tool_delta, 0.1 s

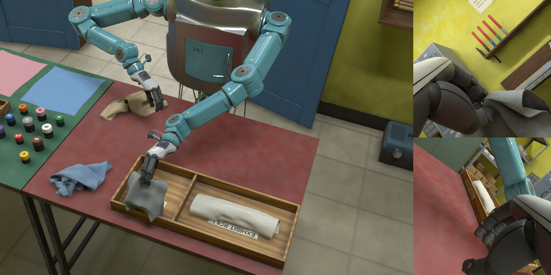R -123 1152 1317, 21 94 -26, 58 -34 -74, 35, tips 15 22 125, 21 72 126, 4 72 125. L -118 1115 921, -26 64 -72, 22 77 60, 0, tips 15 -41 122, 21 -56 125, 5 -57 125. Base. Camera 2025, 4 70 71, 100 -6 0

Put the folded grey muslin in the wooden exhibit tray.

R500500500500500500499t500500500i500499500m500499500 L500512498500500500499t502487495i499508497m500504498
